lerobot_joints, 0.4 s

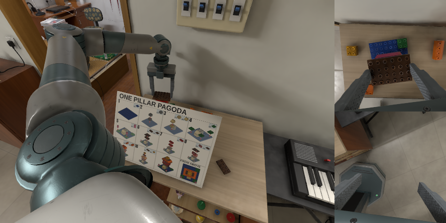R joints 102 62 -85 132 -75 98 -108, 431 -293 1104, 0 0 -100, 0 -100 0, 128. L joints 103 82 -116 96 -89 78 -124, 490 613 932, 0 0 -100, 67 -74 0, 88. Torso joints 742. Base. Head 52 45. Camera 103 65 1470, 43 56 -71, 79 -61 0
{"right_j1.pos": 102.5, "right_j2.pos": 61.5, "right_j3.pos": -84.9, "right_j4.pos": 132.4, "right_j5.pos": -74.7, "right_j6.pos": 97.7, "right_j7.pos": -107.8, "right_grip.pos": 100, "left_j1.pos": 103.5, "left_j2.pos": 81.9, "left_j3.pos": -115.6, "left_j4.pos": 96.0, "left_j5.pos": -89.3, "left_j6.pos": 77.5, "left_j7.pos": -124.2, "left_grip.pos": 69, "t1.pos": 741.8, "forward.pos": 0.0, "left.pos": 0.0, "turn_left.pos": 0.0, "pan.pos": 52.5, "tilt.pos": 44.9}

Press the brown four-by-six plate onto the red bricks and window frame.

{"right_j1.pos": 102.5, "right_j2.pos": 61.1, "right_j3.pos": -85.0, "right_j4.pos": 131.9, "right_j5.pos": -74.7, "right_j6.pos": 97.8, "right_j7.pos": -107.8, "right_grip.pos": 100, "left_j1.pos": 100.6, "left_j2.pos": 81.1, "left_j3.pos": -116.5, "left_j4.pos": 94.4, "left_j5.pos": -89.2, "left_j6.pos": 74.5, "left_j7.pos": -125.1, "left_grip.pos": 61, "t1.pos": 741.2, "forward.pos": 0.0, "left.pos": 0.0, "turn_left.pos": 0.0, "pan.pos": 52.4, "tilt.pos": 44.9}
